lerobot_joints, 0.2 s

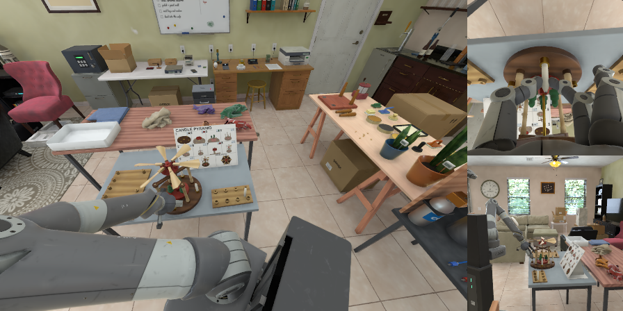R joints -49 45 -58 140 -62 -14 48, 473 -140 92, 29 -41 -87, 87 49 5, 7, tips 0 -16 174, 30 98 176, 0 14 177, -30 99 175. Torso joints 751. Base. Head -61 44. Camera -21 86 863, 35 -62 -70, -87 -49 0
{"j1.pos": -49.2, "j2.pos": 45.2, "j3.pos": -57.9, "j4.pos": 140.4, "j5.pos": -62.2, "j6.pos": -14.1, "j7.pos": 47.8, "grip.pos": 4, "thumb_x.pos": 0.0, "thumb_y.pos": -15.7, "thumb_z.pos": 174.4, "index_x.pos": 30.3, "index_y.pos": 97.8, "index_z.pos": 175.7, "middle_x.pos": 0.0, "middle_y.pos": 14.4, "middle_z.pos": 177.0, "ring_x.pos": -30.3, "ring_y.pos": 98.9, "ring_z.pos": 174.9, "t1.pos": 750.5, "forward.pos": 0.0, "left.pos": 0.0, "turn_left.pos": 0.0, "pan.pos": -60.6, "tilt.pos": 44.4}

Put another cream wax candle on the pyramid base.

{"j1.pos": -48.6, "j2.pos": 44.6, "j3.pos": -57.2, "j4.pos": 140.2, "j5.pos": -63.3, "j6.pos": -13.5, "j7.pos": 48.0, "grip.pos": 0, "thumb_x.pos": 0.0, "thumb_y.pos": -13.2, "thumb_z.pos": 173.4, "index_x.pos": 30.3, "index_y.pos": 97.8, "index_z.pos": 175.7, "middle_x.pos": 0.0, "middle_y.pos": 9.9, "middle_z.pos": 175.5, "ring_x.pos": -30.3, "ring_y.pos": 97.9, "ring_z.pos": 174.9, "t1.pos": 749.9, "forward.pos": -0.2, "left.pos": 0.0, "turn_left.pos": 0.0, "pan.pos": -60.6, "tilt.pos": 44.4}
